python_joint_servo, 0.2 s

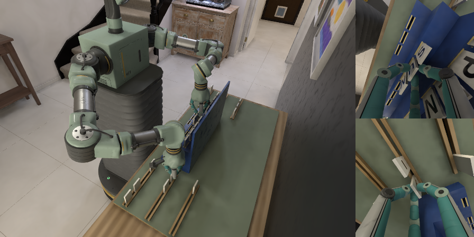R joints 81 50 -93 104 -130 95 87, 494 -272 65, 5 0 -100, -50 87 -3, 5, tips 0 -10 146, 12 7 147, -7 3 147. L joints 83 24 -85 112 -140 118 106, 453 69 136, 9 3 -100, 51 85 7, 20, tips 0 18 146, 17 -9 147, -15 -8 146. Torso joints 370. Base. Camera 704 -700 804, -33 67 -67, 88 48 4
right.servo_j([1.408, 0.874, -1.630, 1.818, -2.274, 1.664, 1.513])
right.gripper.move(0.005)
right.move_thumb(0.000, -0.010, 0.146)
right.move_index(0.012, 0.007, 0.147)
right.move_middle(-0.007, 0.003, 0.147)
left.servo_j([1.453, 0.418, -1.487, 1.949, -2.443, 2.057, 1.849])
left.gripper.move(0.020)
left.move_thumb(0.000, 0.018, 0.146)
left.move_index(0.017, -0.009, 0.147)
left.move_middle(-0.015, -0.008, 0.146)
torso.move(0.370)
base.move(0.000, 0.000, 0.000)

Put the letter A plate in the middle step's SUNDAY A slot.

right.gripper.move(0.000)
right.move_thumb(0.000, 0.002, 0.139)
right.move_index(-0.007, -0.004, 0.136)
right.move_middle(0.009, -0.005, 0.135)
left.move_thumb(0.000, 0.018, 0.147)
left.move_index(0.016, -0.008, 0.146)
